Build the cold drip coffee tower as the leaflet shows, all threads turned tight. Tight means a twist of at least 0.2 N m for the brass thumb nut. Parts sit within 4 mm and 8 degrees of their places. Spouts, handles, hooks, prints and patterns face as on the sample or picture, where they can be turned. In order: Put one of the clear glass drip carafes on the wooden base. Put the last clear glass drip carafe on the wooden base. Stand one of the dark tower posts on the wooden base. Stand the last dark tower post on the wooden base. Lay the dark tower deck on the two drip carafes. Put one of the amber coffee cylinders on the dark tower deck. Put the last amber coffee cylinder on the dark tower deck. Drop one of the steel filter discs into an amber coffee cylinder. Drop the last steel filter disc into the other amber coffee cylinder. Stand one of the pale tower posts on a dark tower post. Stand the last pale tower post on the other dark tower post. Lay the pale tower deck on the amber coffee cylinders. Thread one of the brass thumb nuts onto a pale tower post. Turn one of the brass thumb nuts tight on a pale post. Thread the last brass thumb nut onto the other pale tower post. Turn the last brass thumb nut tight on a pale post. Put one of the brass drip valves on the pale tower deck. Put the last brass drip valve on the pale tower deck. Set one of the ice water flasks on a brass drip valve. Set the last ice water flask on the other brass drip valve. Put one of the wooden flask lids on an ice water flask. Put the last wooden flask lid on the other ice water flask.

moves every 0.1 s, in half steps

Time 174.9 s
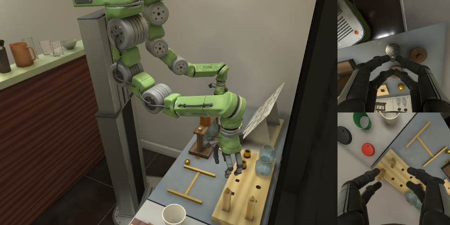C530 R546661422500600499472500596060t518462646i518538646m482538646r482462646e485611468 L578708617499600500570500572010t518511646i518485646m482495646r482506646e510623591

hold
Li500514495
hold
Lm500512494
L498496500
L498476500
L500454496
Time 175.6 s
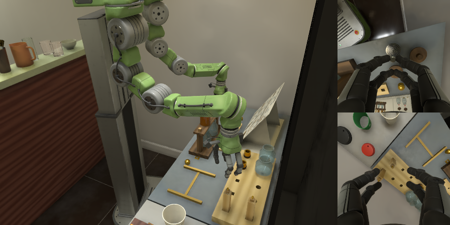C530 R546661422500600499472500596060t518462646i518538646m482538646r482462646e485611468 L578706617499600500570501572010t518511647i518485646m482495646r482506646e509623591

L503442478
L505438458
Re502502500 L506432440e488484482
L504426428
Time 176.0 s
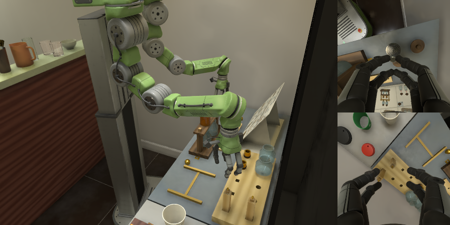C530 R546661422500600499472500596060t518462646i518538646m482538646r482462646e485611468 L579695611500600500570500572010t518511647i518485646m482495646r482506646e506621587

L500424422
L496424422
L492424426
L486424428
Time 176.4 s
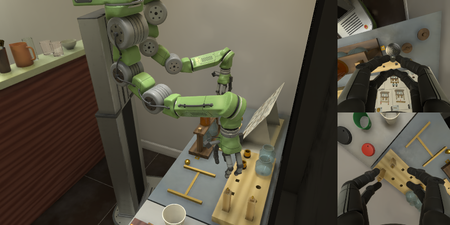C530 R546661421500600500472500596060t518462646i518538646m482538646r482462646e486611468 L579678595500600501570500572010t518511647i518485646m482495646r482506646e502617583

L480422427
L476422427
L472424429
L466426431
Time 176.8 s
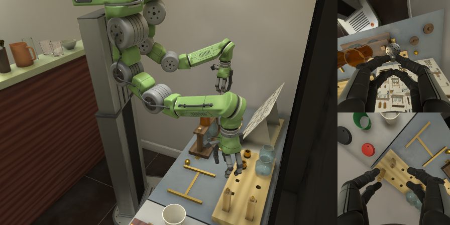C530 R546661422500600500472500596060t518462646i518538646m482538646r482462646e486611468 L574659577500600500570499572010t518511647i518485646m482495646r482506646e499613580

L458432429
L450438429
L446452435
L449466445
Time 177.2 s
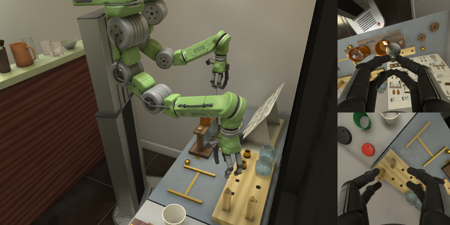C530 R546661421500600500472500596060t518462646i518538646m482538646r482462646e486611468 L564646562500600500570499572010t518511647i518485646m482495646r482506646e493607579

Re500502500 L463488461e480488501
L479508477e486500502
L488520492e492510502
L496520500e494508502
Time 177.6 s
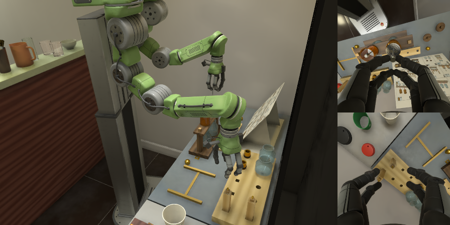C530 R546661421500600500472500596060t518462646i518538646m482538646r482462646e486612467 L559646556500600500570500572010t518511647i518485646m482495646r482506646e489607579

L498512502
L498504502
hold
hold
hold
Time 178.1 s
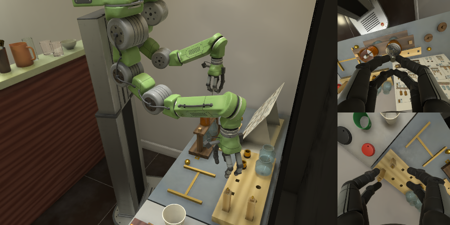C530 R546661421500600500472500596060t518462646i518538646m482538646r482462646e486612467 L559648556499600500570500572010t518511647i518485646m482495646r482506646e489607579

hold
L500500502
hold
L498500502
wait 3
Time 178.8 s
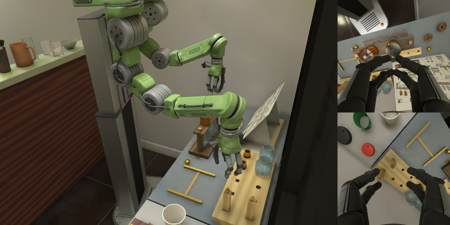C530 R546661421500600500472500596060t518462646i518538646m482538646r482462646e486612467 L559648556499600500570500572010t518511647i518485646m482495646r482506646e489608579

L500510504
L500522504
L498522502
L498518502
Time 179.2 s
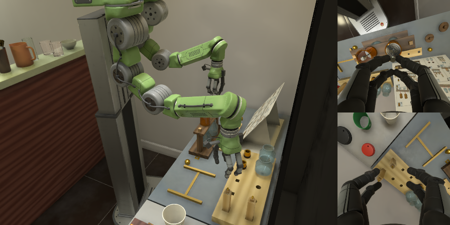C530 R546661421500600500472500596060t518462646i518538646m482538646r482462646e486612467 L559653556499600500570500572010t518511647i518485646m482495646r482506646e489610579

L498520502
L498528502
L498532502
L498534500
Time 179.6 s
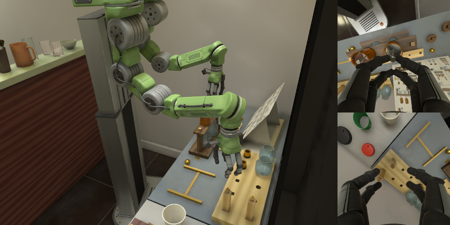C530 R546661421500600500472500596060t518462646i518538646m482538646r482462646e486612467 L559659556499600500570500572010t518511647i518485646m482495646r482506646e488613580

L498534500
L498534502
L498530502
L498524502
